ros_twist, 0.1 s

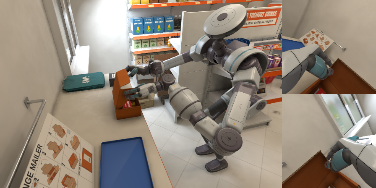R 807 -114 976, 83 42 -36, 50 -85 16, 5, tips 25 48 153, 29 77 156, 6 71 156. L 809 112 979, 81 -46 -36, -54 -83 -15, 4, tips 26 -45 153, 31 -73 157, 6 -65 153. Base. Camera 916 999 1509, -18 -84 -52, -97 23 -3

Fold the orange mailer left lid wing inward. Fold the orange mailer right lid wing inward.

right_twist: {linear: {x: -0.051, y: 0.001, z: -0.067}, angular: {x: -0.02, y: -0.36, z: -0.01}}
right_gripper: {position: 0.000}
right_thumb: {thumb_x: 0.000, thumb_y: 0.000, thumb_z: 0.000}
right_index: {index_x: 0.000, index_y: 0.000, index_z: 0.000}
right_middle: {middle_x: 0.000, middle_y: 0.000, middle_z: 0.000}
left_twist: {linear: {x: -0.051, y: 0.012, z: -0.067}, angular: {x: -0.05, y: -0.37, z: -0.02}}
left_gripper: {position: 0.000}
left_thumb: {thumb_x: 0.000, thumb_y: 0.000, thumb_z: 0.000}
left_index: {index_x: 0.000, index_y: 0.000, index_z: 0.000}
left_middle: {middle_x: 0.000, middle_y: 0.000, middle_z: 0.000}
cmd_vel: {linear: {x: 0.000, y: 0.000}, angular: {z: 0.00}}
